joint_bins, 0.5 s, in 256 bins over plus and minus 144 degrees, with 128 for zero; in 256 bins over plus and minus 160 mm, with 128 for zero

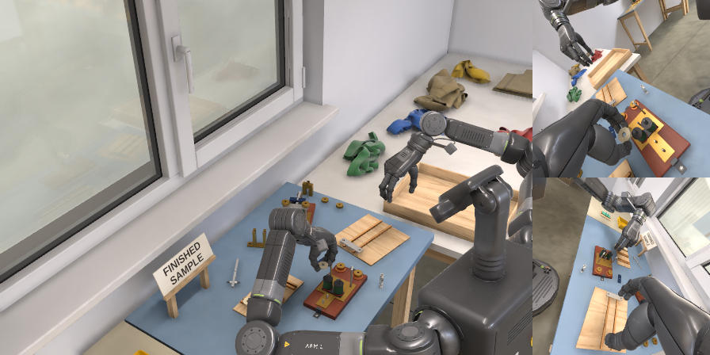R joints 125 66 -100 99 128 -76 -42, 448 -266 190, 0 0 -100, 26 96 0, 69, tips 15 5 125, 24 88 125, 6 89 125, -10 40 66, -22 39 59. L joints 78 33 -52 101 97 -85 -27, 451 54 115, 0 -3 -100, 2 100 -3, 20, tips 15 -28 124, 23 -64 126, 7 -63 126, -10 -42 56, -22 -42 51. Torso joints 217. Base. Camera -361 931 1167, 64 -54 -54, -67 -75 -4

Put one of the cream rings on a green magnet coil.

128 128 128 128 128 128 128 184 128 128 128 128 128 128 128 128 128 128 128 128 128 128 128 125 128 127 129 126 130 127 13 128 128 128 128 128 128 128 128 128 128 128 128 128 128 128 128 128 128 128
